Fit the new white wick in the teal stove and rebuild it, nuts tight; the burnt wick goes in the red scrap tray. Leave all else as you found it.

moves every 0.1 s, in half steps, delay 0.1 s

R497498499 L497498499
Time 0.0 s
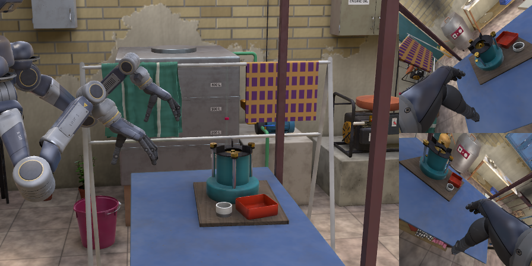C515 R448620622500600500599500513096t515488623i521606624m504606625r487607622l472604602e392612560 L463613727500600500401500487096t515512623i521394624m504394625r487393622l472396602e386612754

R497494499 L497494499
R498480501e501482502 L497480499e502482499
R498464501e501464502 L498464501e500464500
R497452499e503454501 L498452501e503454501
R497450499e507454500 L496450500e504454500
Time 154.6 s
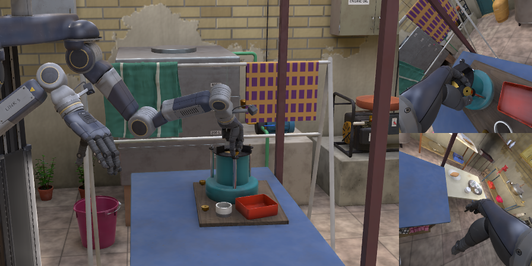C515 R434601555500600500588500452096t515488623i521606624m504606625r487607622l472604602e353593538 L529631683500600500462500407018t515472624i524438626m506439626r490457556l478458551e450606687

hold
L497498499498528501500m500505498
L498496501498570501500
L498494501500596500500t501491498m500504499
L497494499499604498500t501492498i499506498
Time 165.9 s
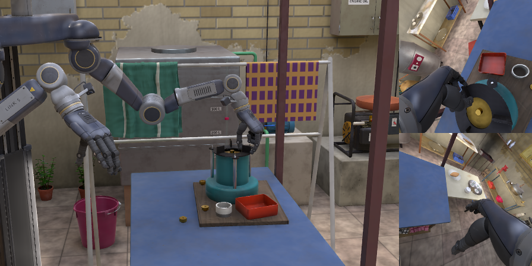C515 R434601555500600500588500452096t515488623i521606624m504606625r487607622l472604602e353593538 L540633696480597510413477544017t515475624i516430625m506457573r490460565l479461558e455599707

Lt501484496m500500497r500500497l501499497
L497498502m500500497r500500497
Lt501487497i502513497m500500497r500500497l500500498
Lt500492498i501508498m500500497r500500497l500500498
Lt500493499i501507499m500500497l500500498
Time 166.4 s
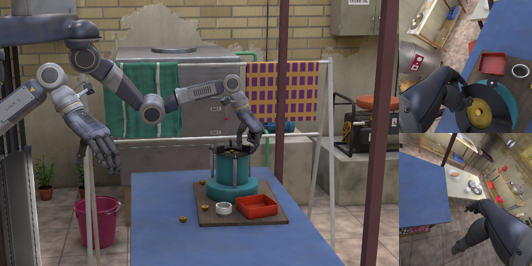C515 R434601555500600500588500452096t515488623i521606624m504606625r487607622l472604602e353593538 L540634696480597510413478544017t515475624i515431625m507456568r490460560l479461555e455599707

Lm500500497r500499498l500499498
L498498501m500499498
Lr499498499l500499499
hold
hold
L498496501504500507500t501492498i501508498m500500499r500499499l500499499
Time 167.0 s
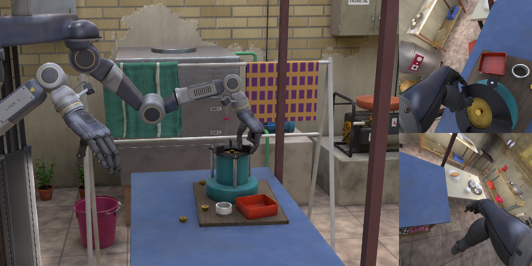C515 R434601555500600500588500452096t515488623i521606624m504606625r487607622l472604602e353593538 L540633696480597510413477544018t515476625i515430626m507456565r490458557l478459552e455599708

L500494500507500515500t501491498i501509498
L500486500i501510498r500499499
L498476501502500503500t500488497i501511497m500499499
L497470502t500486497i501513497r500499499
L497472502t500485496i502514496
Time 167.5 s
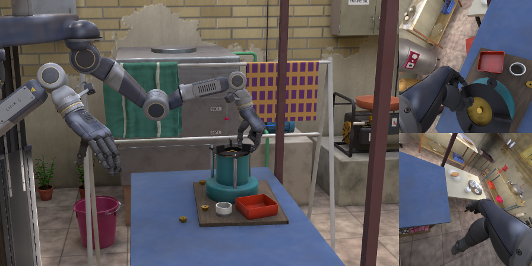C515 R435601555500600500588500452096t515488623i521606624m504606625r487607622l472604602e353593538 L540631696473595513415470544019t516476625i515430625m507455563r490457556l478458551e458595707

L497482499t501483496i502516496
L497492499
Li501511497
hold
Lt499500500i501508498
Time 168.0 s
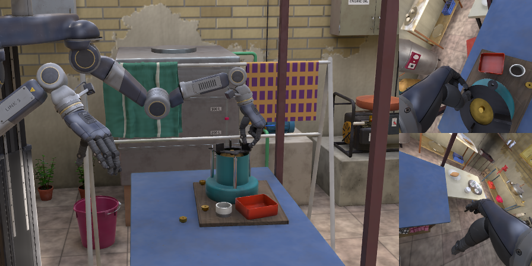C515 R434601554500600500588500452096t515488623i521606624m504606625r487607622l472604602e353593538 L540628696474596513415470544000t517460621i516439624m507455563r490457556l478458551e459594707

L493498504t499505501i500503499m500500502r500501502l500501501
L493496504t499515503i500493501m500503505r500501504l501502505
L493494504498500497500t499521503i499486501m500501507r500503507e496502509
L495492503497498492500t499520502i499486501m500501508r500502507l501502506
L494496502497498492500t499512501m500500506r500501505l500501504
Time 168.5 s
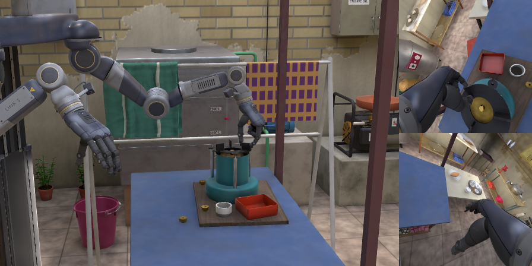C515 R434601555500600500588500452096t515488623i521606624m504606625r487607622l472604602e353593538 L540627696476596512414473544018t516476624i516429625m507456569r490459561l479460556e459594708

L496496500496500493500t500504500i500497500m500500504r500500502l500500503
Lr500500502
L497498499499500498500t500499500
hold
hold
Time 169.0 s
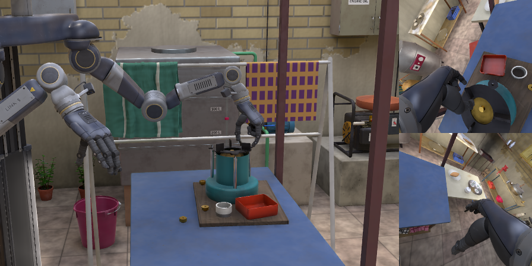C515 R434601555500600500588500452096t515488623i521606624m504606625r487607622l472604602e353593538 L540626696479597510413477544028t515483624i515423625m507456574r490460566l478461559e457596709

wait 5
L499498498
hold
hold
hold
L497508507489500498500
L497518514479500497500t500497500i500503500
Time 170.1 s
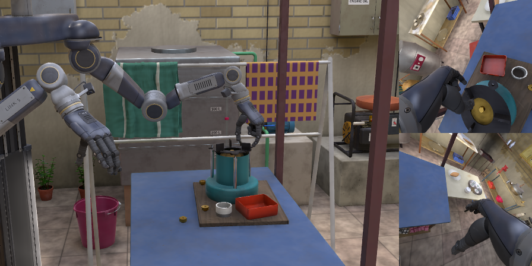C515 R434601555500600500588500452096t515488623i521606624m504606625r487607622l472604602e353593538 L540626696479597510413477544028t515483624i515423625m507456574r490460566l479461559e457596709

L498524511483500499500t500496500
L498522504492500498500t500497500
L497514499497500499500t500496500i500504500
Lt501490498i501510498m500500497r500500497l500500498
Lt500498500i500502500m499500500r500500499l501500500
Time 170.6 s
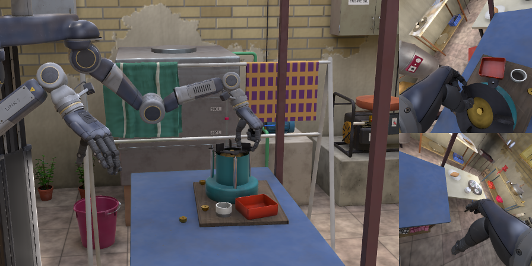C515 R434601555500600500588500452096t515488623i521606624m504606625r487607622l472604602e353593538 L540632698481598499413483546022t515479624i515427625m507456574r490460566l479461559e454599710

Lt499502500i499498500m500500501r500500501l500500501
Lt500497500i500504500m500500501r500500501l500500501
Lt500489498i501512498m500500497r500499498l500500498
L497498499t501484496i502516496r500500497
Lm500500497r500500497l501499497
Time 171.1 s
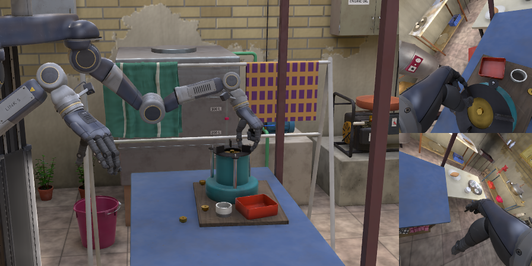C515 R434601555500600500588500452096t515488623i521606624m504606625r487607622l472604602e353593538 L540632697481598499413484546017t515475624i515431625m506456572r490459564l478461558e455599710

Lt501484496i502516496m500500497r500500497l501499497
Lm500500497r500500497
Lm500500497r500500497l500500498
Lm500500497r500500497l500500498
Lt501488497i501512497
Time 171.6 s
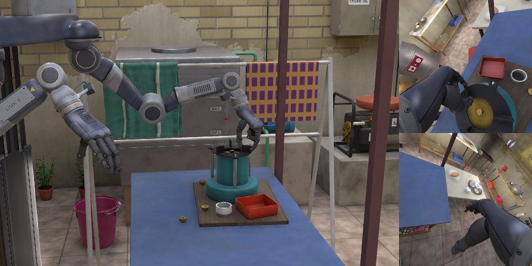C515 R434601555500600500588500452096t515488623i521606624m504606625r487607622l472604602e353593538 L540632697481598499413484546016t515475624i515431625m506456567r490460560l479460554e454599710

Lt500496499i500504499m500500501r500500501l501500500
Lt500501500i500499500l500500501
Lt500502500i500498500
Ll500500501
hold
L497500499503500501500
L498506497513498501500
L498510494522498501500
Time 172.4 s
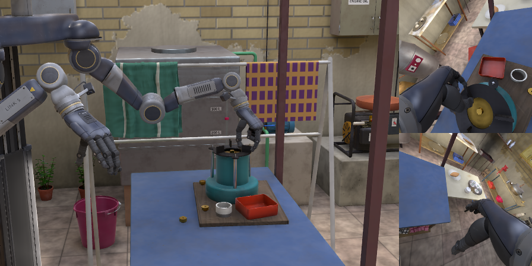C515 R434601555500600500588500452096t515488623i521606624m504606625r487607622l472604602e353593538 L540632697480598501413482545020t515477624i515429625m506456568r490460560l479460555e455599710

L498508497517500501500
hold
hold
Lt500497500i500503500m500500507r500500506l500501505
Lt500496500
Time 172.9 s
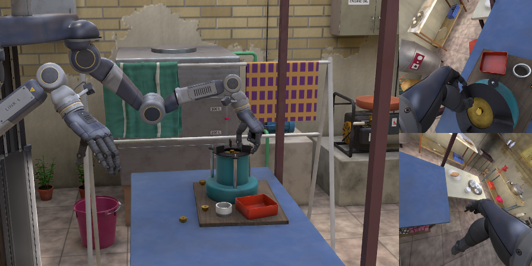C515 R434601555500600500588500452096t515488623i521606624m504606625r487607622l472604602e353593538 L540634697480597510413477543020t515478624i515429625m506456568r490460561l479460555e455599708

L497498499t500501500i500499500
Lt500495499i501505499m500500501r499500500
Lt501488498i502512498m500500497r500500497l501500497
Lt501483496i502516496
Lm500500497r500500497
Lt502483496i502516496m500500497r500500497l501500497
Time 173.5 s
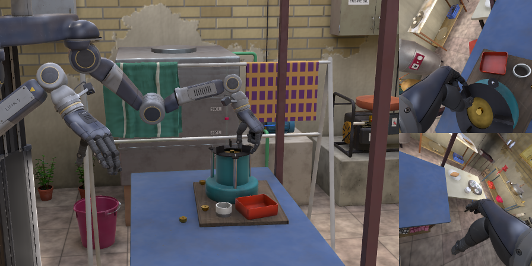C515 R434601555500600500588500452096t515488623i521606624m504606625r487607622l472604602e353593538 L540634697480597510413477543017t515476624i516431625m506457572r490460564l479461557e455599708

Lm500500497
Lm500500497r500500497
Lt501483496m500500497r500500497l500500498
hold
L497496499502500503500m500500497r500499498l500499498
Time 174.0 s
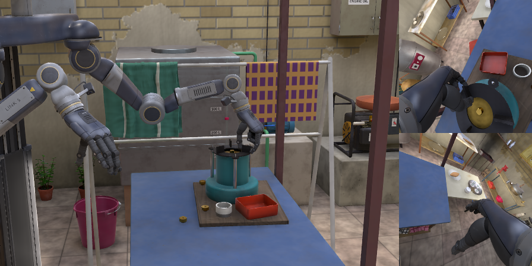C515 R434601555500600500588500452096t515488623i521606624m504606625r487607622l472604602e353593538 L540634697480597510413477543016t515476624i516431625m507457567r491460560l479461554e455599708

L497494499504500510500
L500492500505500511500
L500488500505500508500m500499498r499499499l500499499
L497488499503500505500
hold
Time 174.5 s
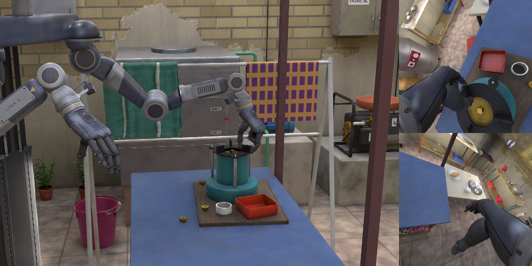C515 R434601555500600500588500452096t515488623i521606624m504606625r487607622l472604602e353593538 L540633697473596513414470542017t515476624i516431625m507456564r490459558l479460552e458595708

L497494499501500502500r500499499l500499499
hold
hold
hold
L497494499
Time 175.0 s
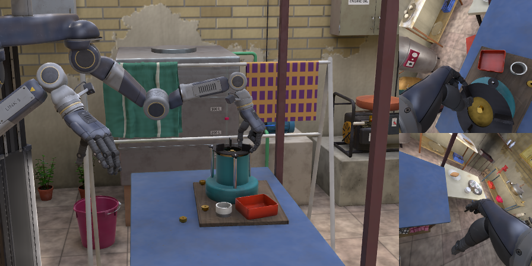C515 R434601555500600500588500452096t515488623i521606624m504606625r487607622l472604602e353593538 L540632697472595513415469542017t515476624i516431625m507456563r490458556l478458551e459595708

L499492498
L499490498
L496488498
hold
L497490499
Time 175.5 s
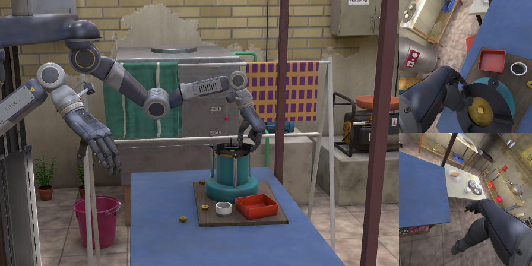C515 R434601555500600500588500452096t515488623i521606624m504606625r487607622l472604602e353593538 L540631697473595513415469542017t515476624i516431625m507456563r490458556l478458551e459594708

hold
L497494499501500502500
hold
hold
hold
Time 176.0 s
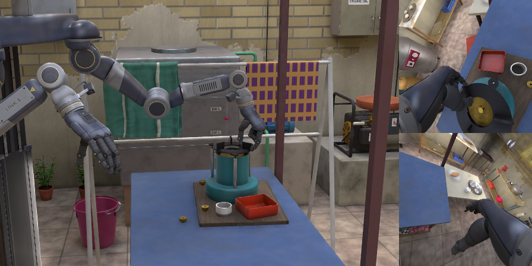C515 R434601555500600500588500452096t515488623i521606624m504606625r487607622l472604602e353593538 L540631697472595514415469542017t515476624i516431625m507456563r490458556l478458551e459594708

L496496500
Lt502483495m500499500r500499499
L496494500
hold
hold
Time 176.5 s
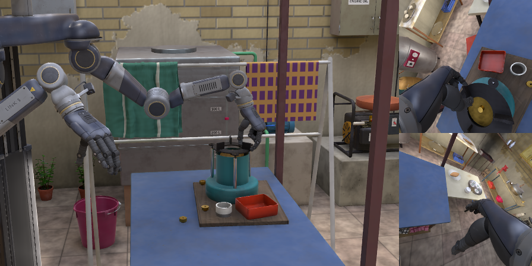C515 R434601555500600500588500452096t515488623i521606624m504606625r487607622l472604602e353593538 L540631697472595514415469542018t516476624i516431625m507455563r490457556l478458551e459594708

hold
L497490499
L497486499
L497482499
L497482499
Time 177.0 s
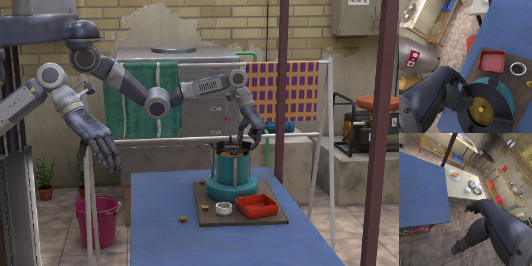C515 R434601555500600500588500452096t515488623i521606624m504606625r487607622l472604602e353593538 L540630697472595514415469542018t516476624i516431625m506455563r490457556l478458551e459593708

hold
hold
L494496499
hold
hold
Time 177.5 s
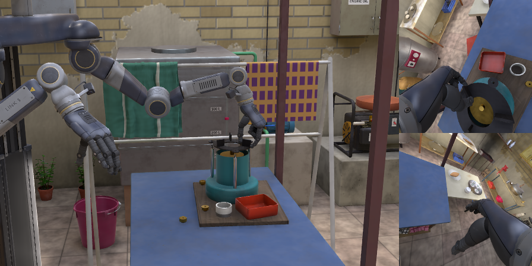C515 R434601555500600500588500452096t515488623i521606624m504606625r487607622l472604602e353593538 L540628697472595514415469542018t516476624i516431625m506455563r490457556l478458551e460593708

hold
L496472498
L495448492
L487446472
L476462451501502502500
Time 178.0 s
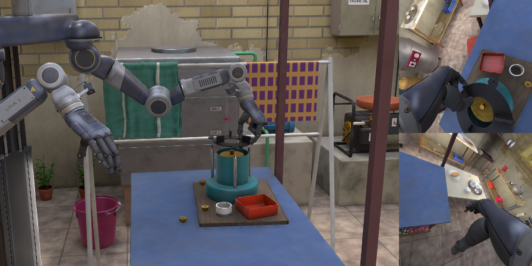C515 R434601555500600500588500452096t515488623i521606624m504606625r487607622l472604602e353593538 L540623696472595514415469542018t516476624i516431625m506455563r490457556l478458551e461592708

L466486427
L461508411501502502500
L457520406500502500500
L457520406500502500500
L457520406500504500500
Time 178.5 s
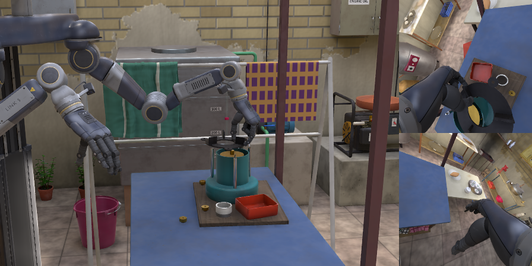C515 R434601555500600500588500452096t515488623i521606624m504606625r487607622l472604602e353593538 L532621676473595514415470543018t516476624i516431625m506455563r490457556l478458551e458598701

L459520405e485518469
L459522405501502502500e488514470
L457522406501502502500e488512465
L459522405500504500500e488510463
L459520405e491506463
